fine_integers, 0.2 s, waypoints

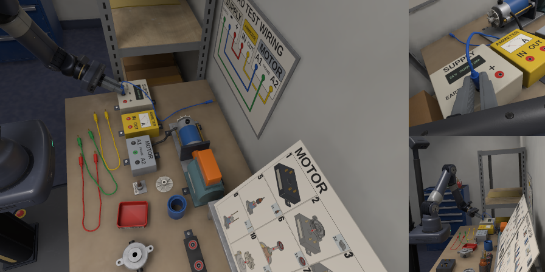R 420 236 97, 83 -37 -42, -40 -91 1, 11. Base. Camera 430 -483 765, 28 53 -80, 94 -31 12
41986,23567,9688,24223,-5025,15353,1088,0,0,0

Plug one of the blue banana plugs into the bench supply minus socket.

41895,23559,8426,24448,-5066,15132,0,68,-29,6
